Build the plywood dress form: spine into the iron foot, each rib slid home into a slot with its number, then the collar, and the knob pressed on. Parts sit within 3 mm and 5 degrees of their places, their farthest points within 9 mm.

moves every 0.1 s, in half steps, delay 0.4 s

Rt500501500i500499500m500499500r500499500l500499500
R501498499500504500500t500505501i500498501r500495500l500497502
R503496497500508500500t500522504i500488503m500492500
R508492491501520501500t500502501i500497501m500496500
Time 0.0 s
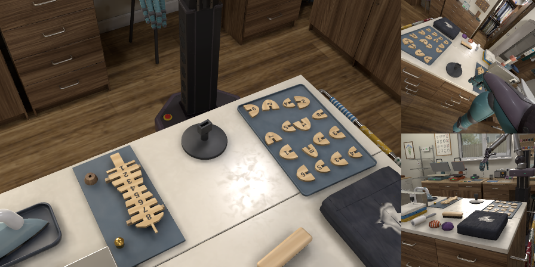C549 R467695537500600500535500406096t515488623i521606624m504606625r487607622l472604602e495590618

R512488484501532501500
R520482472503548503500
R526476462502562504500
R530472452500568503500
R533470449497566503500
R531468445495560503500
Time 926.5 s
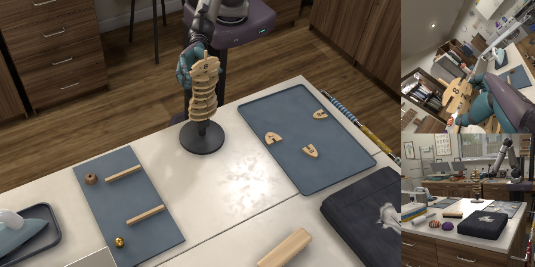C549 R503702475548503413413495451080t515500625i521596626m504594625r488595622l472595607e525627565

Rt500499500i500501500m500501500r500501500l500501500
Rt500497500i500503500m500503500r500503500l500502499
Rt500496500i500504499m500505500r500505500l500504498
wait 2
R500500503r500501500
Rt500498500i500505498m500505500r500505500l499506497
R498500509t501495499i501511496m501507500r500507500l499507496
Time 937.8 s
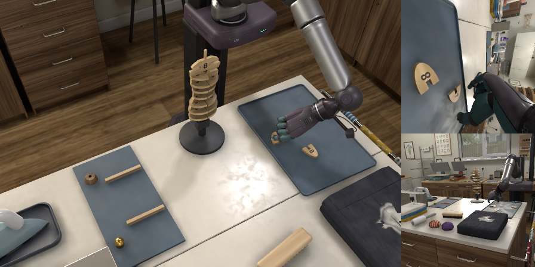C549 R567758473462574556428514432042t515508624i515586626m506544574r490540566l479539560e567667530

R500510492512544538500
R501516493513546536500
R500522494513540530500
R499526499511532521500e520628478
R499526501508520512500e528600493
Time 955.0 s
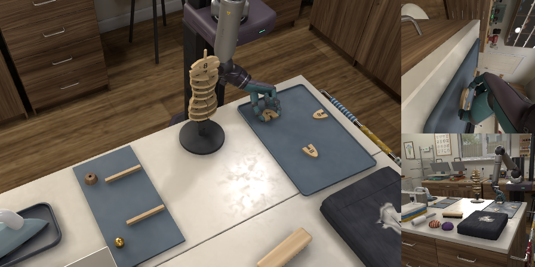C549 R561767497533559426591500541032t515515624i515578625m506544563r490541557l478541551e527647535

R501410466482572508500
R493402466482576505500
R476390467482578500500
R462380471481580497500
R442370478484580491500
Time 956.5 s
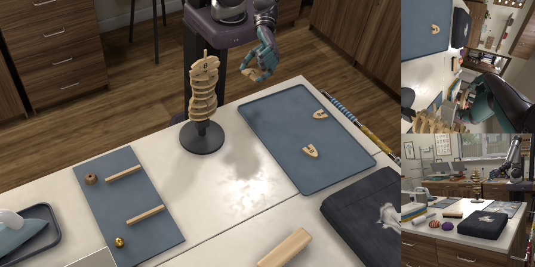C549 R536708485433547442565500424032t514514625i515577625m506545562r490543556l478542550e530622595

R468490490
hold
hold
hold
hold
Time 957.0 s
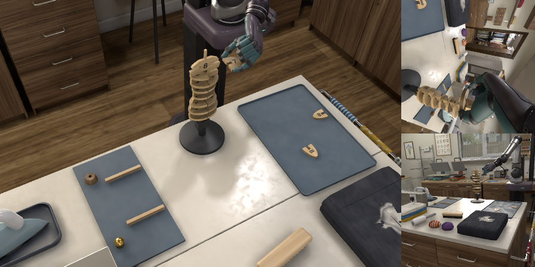C549 R522699483425555463546504411032t514514625i515577625m506545562r490543556l478542550e527622600

R499500501
hold
hold
R499502501t502512499
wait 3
R491500498500502500500
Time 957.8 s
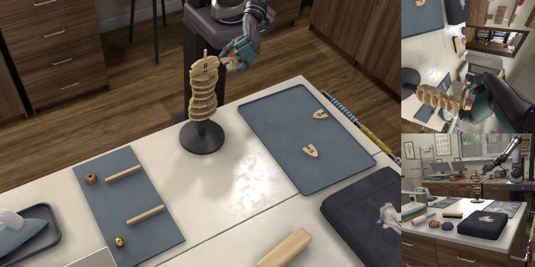C549 R520699483425555464545504411032t514514625i515577625m506545562r490543556l478542550e527622600

R486498495500504500500
R477498493499506501500
R474498490499506501500
R474500490
R477500490
R478498491501502499500
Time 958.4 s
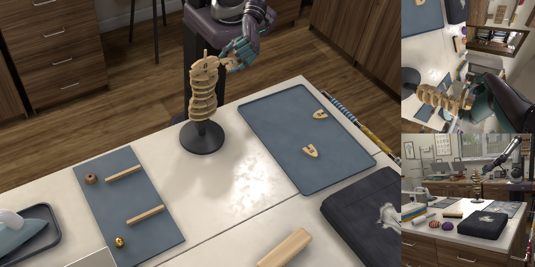C549 R520699483424555464545504411032t515514625i515577625m506545562r490543556l478542550e527622599

R478496491
R481496491501500496500
R485496492501500496500t500512498
hold
hold
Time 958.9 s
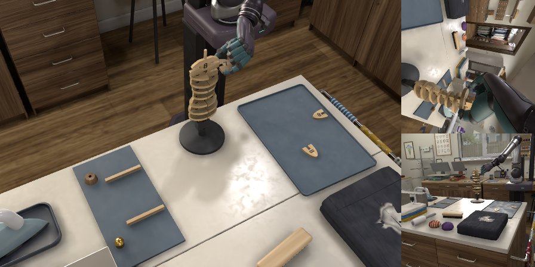C549 R516699481423554466543504410032t515514625i515577625m506545562r490543556l478542550e528622597

hold
hold
hold
R496500499
Rt499509499i500491499
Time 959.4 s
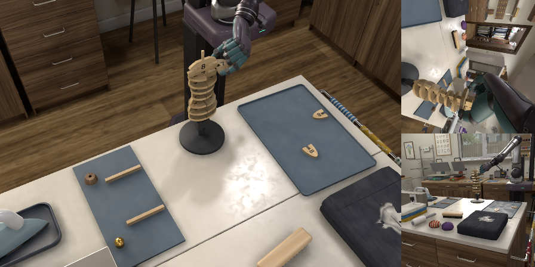C549 R513698480424556467542504409032t515514624i516577625m506545562r490543556l478542550e529622597

Rt500503500i500497500
Rt500499500i500501500
Rt500497500i500503500
Rt500495500i500505500
Rt500493500i500508500m500499505r500498503l500498504
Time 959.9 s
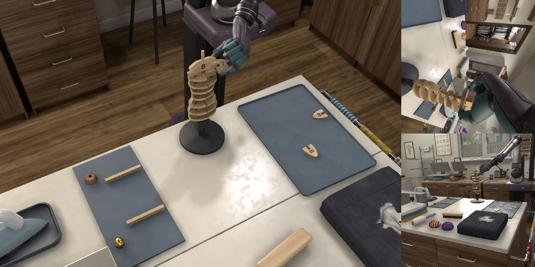C549 R513698480424556467542504409033t515514624i515577625m506545562r490543556l478542550e529622597

Rt500496500i500506500m500499506l500499503
Rm500500506r500498507l501498505
Rm500500506r500500504l501499503
Rm500499505r500500503
R500500503t500495500i500506500m500499504r500500502l500500502
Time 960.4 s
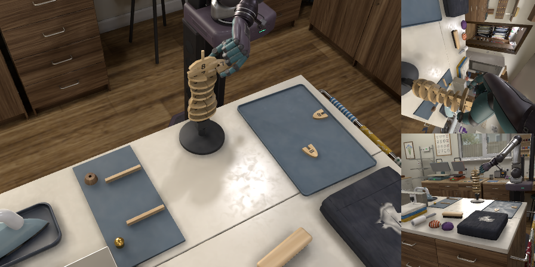C549 R513698480424556467542504409043t515507624i515585625m506545565r490542558l478541553e529622597

R507498507t500484499i500514500r500500502
R521498513t500483499i500515500r500500502l500500502
R540496525i500512498r500500502l500500502
R556494534500502500500
R557488532496510504500t500499500r500499501l501500501
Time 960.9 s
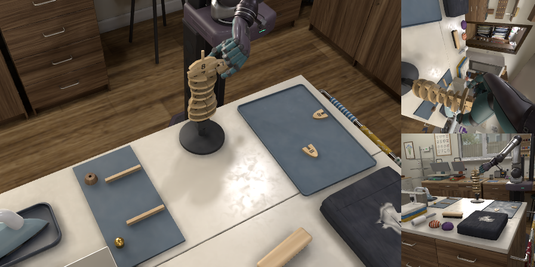C549 R513698480424556467542504409049t515503624i515590625m506543573r490541563l478539557e529622597

R550484526491518510500
R538476515480524522500
R527470506471524533500
R517464502460512542500
R507462501454492548500
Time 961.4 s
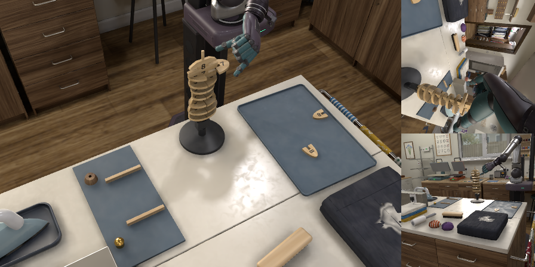C549 R521697484423555468540503408070t515488623i515603625m506543574r490540566l479539559e527622599

R495468503456468546500
R485476508461450540500
R477488511471438533500
R474496514479434524500
R471504514487436518500
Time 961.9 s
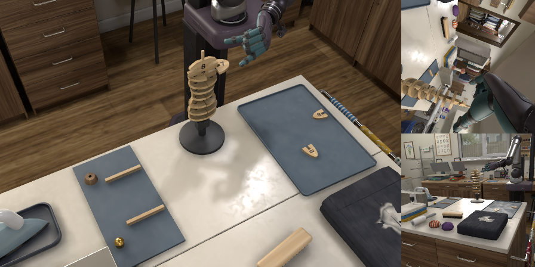C549 R525691485411533468531493405070t515488623i515603625m506543574r490540566l479539560e531622593

R471508514492438515500
R470512513495440512500
R468514512498440511500
R467514510499440510500
R467518510499438510500
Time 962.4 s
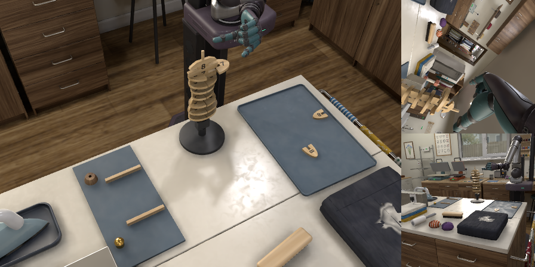C549 R521687485428503431568485428070t515488623i515603625m506544574r490540566l479539560e527622600

R462520509501432511500
R458526508503424511500
R451528507506420514500
R446532506508416515500
R444534506508416515500e448552327
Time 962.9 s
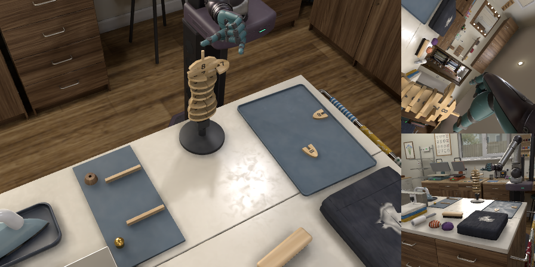C549 R515688486459496409591489459070t515488623i515603625m506544574r490540566l479539560e528622599

R445532502507418517500e420556356
R450530498505426515500e409554392
R457524494504436514500e414548423
R468518490501452511500e432538450
R481512488500466508500e453526469
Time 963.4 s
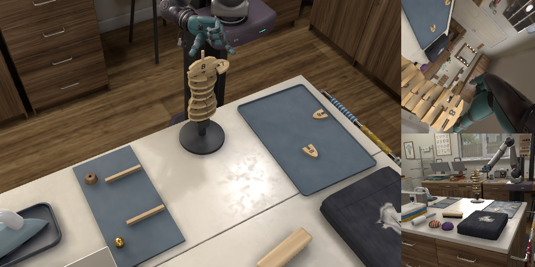C549 R508693487510498400600499510070t515488623i515603625m506544574r490540566l479539560e528626569

R492506490e472516483
hold
hold
hold
hold
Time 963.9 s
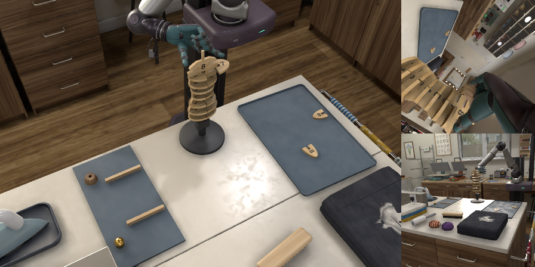C549 R503698485544502410589506544070t515488623i515603625m506544574r490540566l479539560e513634554

hold
hold
R501498501
R501496501
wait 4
Rt500499500i500504499m500500501
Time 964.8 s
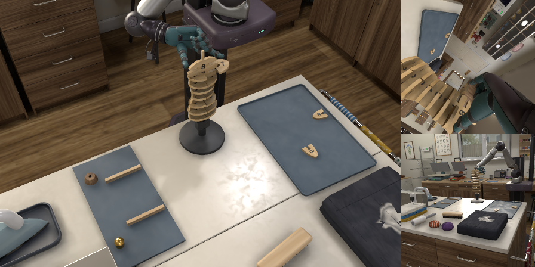C549 R503698485546502411588507546070t515488623i515603625m506544574r490540566l479539560e512635553

Rt500494498i501510496m499503510r500500504l500499501
Rt500486493i503518491m498523533r499506523l500499514
Rt500481487i505521486m498561538r496540547l497516538
Rt500482486i505516487m499574522r496579536l493557540
Rt499490491i503509491m500562499r496577512l490582509
Rt500496496i501504496r502545493l492563488
Rt500499498r502516493l499528483
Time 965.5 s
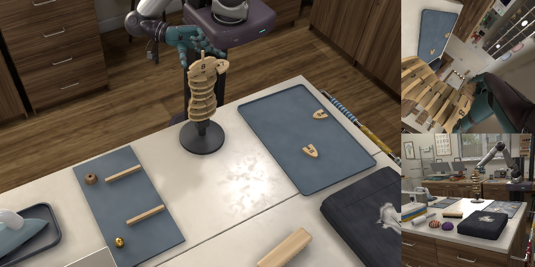C549 R503698485546502411588507546084t515482621i516613620m505548589r490540574l479538564e512635553

Rr502509495l501509491
R503500500t500504504i500495504m500495504r500501501l502501499
R504500493e494500500
R509500481500500497500i500498502m500498502r500497503e489500503
R513498471501500496500t500505502i500498501m500499500e482500505
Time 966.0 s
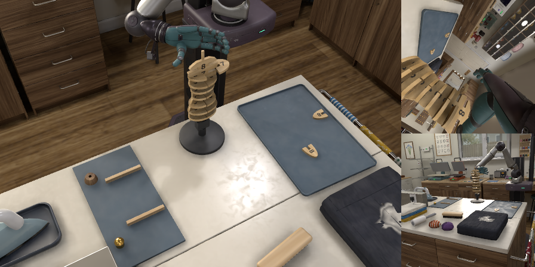C549 R503698485546502411588507546096t515464607i521629607m504630609r487625608l469620589e512635553

R515498462t501500500i500499501m500500501e479502505
R518498459503500494500t500503501i500498501m500499501e476502506
R515498460t500509505i500495503m500497502e478504504
R515498465t500499500i500501500m500499500e480504504
R513498477t500500501i500500501m500499500r500495504l501496504e488502505
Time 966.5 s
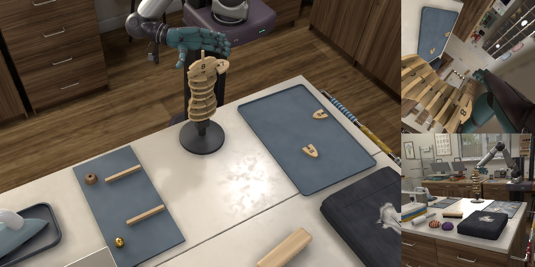C549 R504698482546502411588506546096t515469611i521625611m504626612r487626609l471621588e510635553

R512500492499500501500t500508505i500495503m500496502
R510500504497500503500t501519509i500489505m500493503r500495504l501496504
R506500508497500503500t500513506i500493503m500496502r500497502
R502498507t500511505i500493504m500497502r500497502l500497503
Rt500511504i500491504m500498501
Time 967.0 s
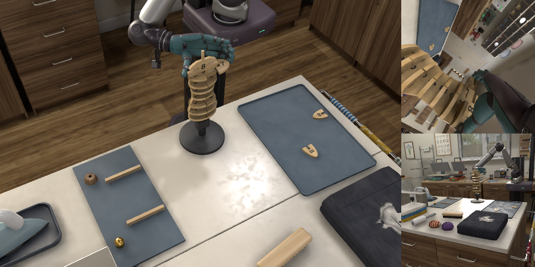C549 R507698475547502412588503547096t515472613i521624612m504624613r487624610l471620589e506636554

Rt500512504i500489505m500497502r500498502l500498502
Rt499511504i500488506m500497502r500497502l500498502
Rt499515505i500486506m500496502
Rt498515505i500485506
Rt498518505i500483507m500496502r500498501l500498502
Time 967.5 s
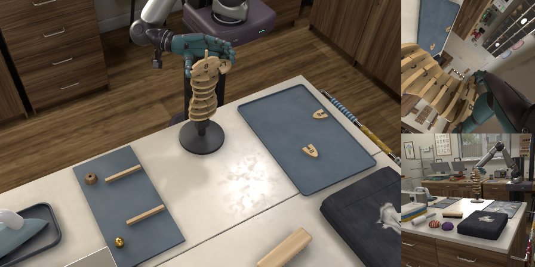C549 R507698475546502411589504546096t516479618i521621614m504617617r487618615l472615595e506635555

Rt498514504i500485506m500498501r500498501
R499498501t499493497i500499501m500506499r500503498l500503497
R497498500t500493497i500504498m500506499r500501500l500500499
R496498502t500503501i500501500m500502500r500499501l500499501
Rt500516505i500494502m500496501r500499500l500500501
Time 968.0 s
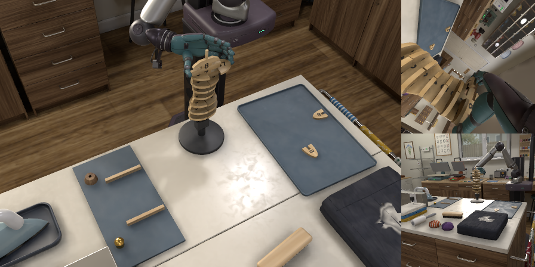C549 R507698475546502411588504546096t516483619i521618616m504612619r488615617l472612597e506635555

Rt501528507i500487505m500492502r500498501l500499501
Rt501529506i500485506m500493502
Rt500524505
Rt501518503i500485506l500501499
Rt501514502i500487505r500499501l500501499
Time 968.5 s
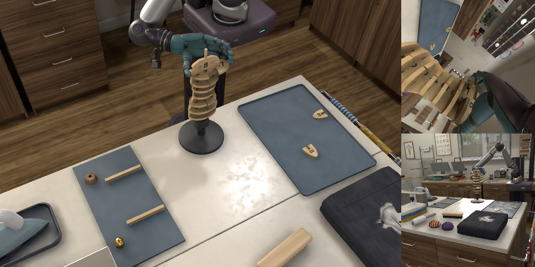C549 R507697475546502411588505546096t515483619i521618616m504615619r488614617l472612597e506636555

Rt501486495i500498502m500507499r500502499l500504497
Rt500484494i500498502l500504497
Rt500485494i500498502r500502498
Rt500496498l499502498
Rt500503501
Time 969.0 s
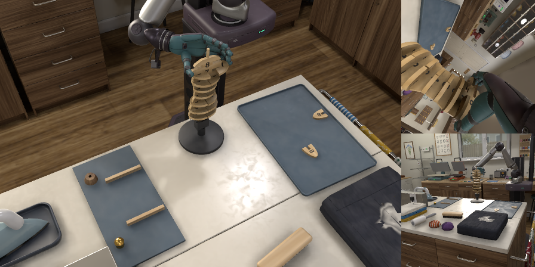C549 R506697475546502411588505546096t515490622i521616617m504608621r488613618l473608600e506636555

hold
Ri501498501l499503497
hold
R492498500500502500500
R483498498500504497500t500503501i500497501m500498501r500498502l499500500
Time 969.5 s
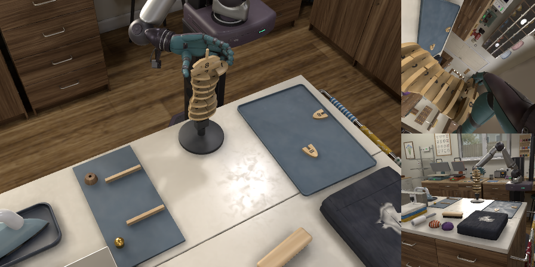C549 R507698475547502412588505547096t515477617i521615619m504615620r488615616l473610598e506636555

R483498498t500506502i500495502r500493504l499496503
R487498499t500514504i499491503m500496501
Rt500523505i499487504m500494501
Rt500522505i500486505r500499501
R496498502500500500500t499518504i500485505r500499501
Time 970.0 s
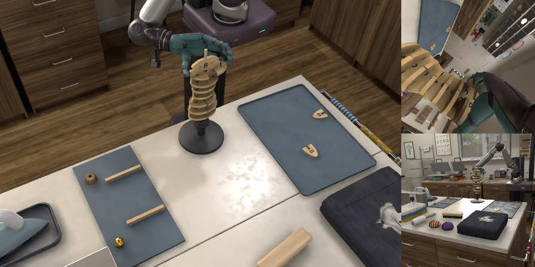C549 R506697475546502411589505546096t515479618i521614620m504615620r488615616l472610598e506636555

R496498502t499512503i500486505m500499501l500499501
Rt500519503i499483505m500497501r500498501
Rt500525503i499480505m500496501
Ri499479505m500495501r500498500l501499501
Rt500522503i499479506m500495502r500497500l501498501
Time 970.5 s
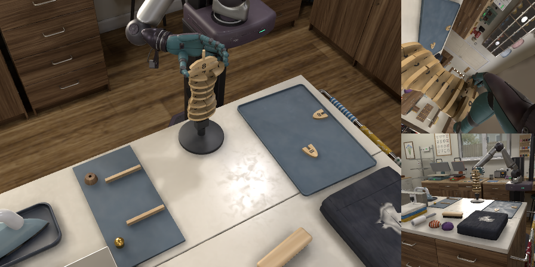C549 R504697475545501411589503545096t515488621i521612621m504608622r488609621l471606601e505636554

Rt500491499i500500501m500506501r500504498l500503498
Rt500490498m500508500l499506496
R499500501497498503500t500490497i499501500r500504499
R494502500496496507500t500499500i499500500m500499501r500498501l500499500
R493504502t500505502i500496502
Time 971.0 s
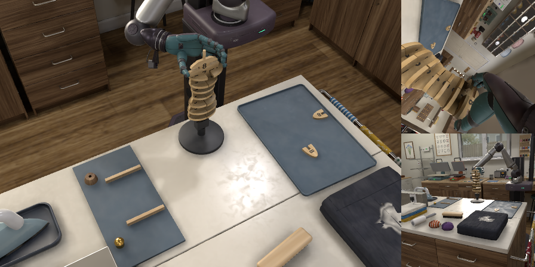C549 R503697475545501411589503545096t515492623i521608622m504602624r488605621l472603603e505636554

Ri500495502
Ri501494502
Rt500502501
Rt500503501i501495502
Ri501495502
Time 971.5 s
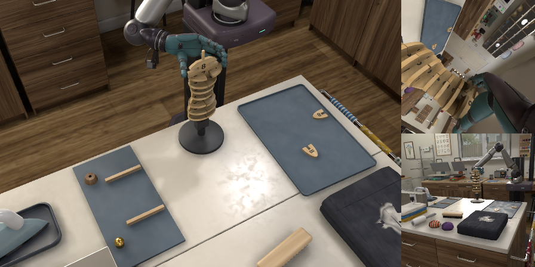C549 R503697475546501411588506546096t515484622i521610623m504608625r488608621l473602603e505637554

Rt500504501
hold
Rt500504501i501494502
R503498503
R506500505499502501500t500506502i501491503m500498500r500498501l499502499
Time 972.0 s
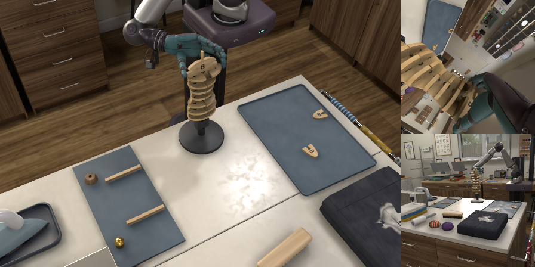C549 R503698475547501412588506547096t515486622i521608623m504607625r488607621l473601604e504637554

hold
Rt500507503i500491503
R501498501t499509503
R497498500499498501500i500492502
Rt499508503i500496501m500497500r500497500l500499500
Rt499513504i500495502m500498500r500495500l500498501
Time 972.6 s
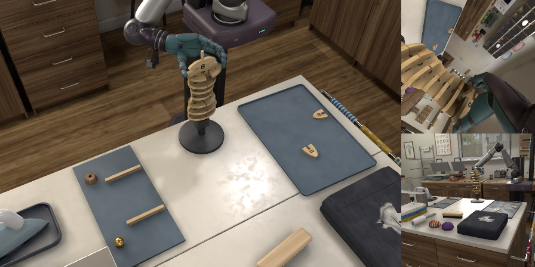C549 R503698476546501411589507546096t516485622i521606624m504605625r488606622l472602604e505636554

Rt499523505i499488503m500495500
Rt500535505i499480505m500493501
Rt500537504i499476505m500492501
Rt500533503i500476505m500494500r500498500l499500500
Rt500524503i500483504r500497500
